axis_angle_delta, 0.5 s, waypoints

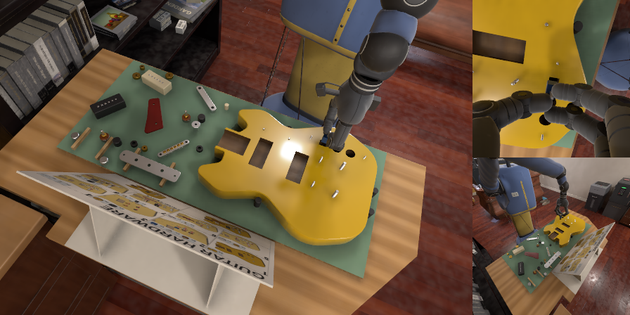R 616 219 93, 1 -2 -100, -94 -33 -1, 0, tips 0 -10 158, 15 10 161, -15 2 157. Base. Camera 1154 244 716, -47 -24 -85, -56 82 8

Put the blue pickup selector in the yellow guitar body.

position: -0.2 0.0 -0.4; thumb: 0.0 0.8 -0.6; index: 0.0 -1.2 -0.7; middle: 0.0 -0.2 -0.1
